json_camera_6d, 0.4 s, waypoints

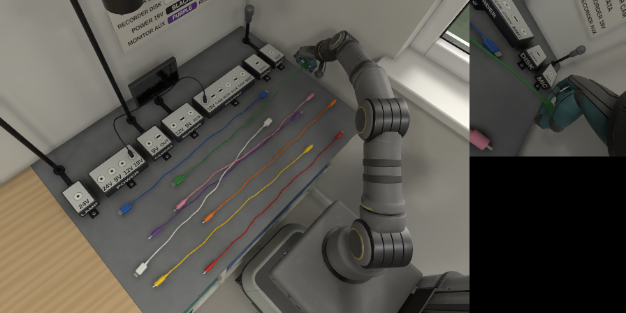R 241 -313 1036, 10 31 95, -69 -67 29, 8, tips 15 24 91, 15 52 92, 6 37 54. Base. Camera 1655, 5 -44 -90
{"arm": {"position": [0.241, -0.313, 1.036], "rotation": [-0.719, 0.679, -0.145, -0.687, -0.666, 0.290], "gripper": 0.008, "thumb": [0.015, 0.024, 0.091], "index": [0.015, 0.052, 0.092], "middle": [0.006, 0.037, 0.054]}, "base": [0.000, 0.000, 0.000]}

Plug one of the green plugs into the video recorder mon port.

{"arm": {"position": [0.242, -0.317, 1.029], "rotation": [-0.719, 0.680, -0.145, -0.688, -0.665, 0.291], "gripper": 0.000, "thumb": [0.015, 0.027, 0.090], "index": [0.016, 0.048, 0.090], "middle": [0.006, 0.037, 0.054]}, "base": [0.000, 0.000, 0.000]}
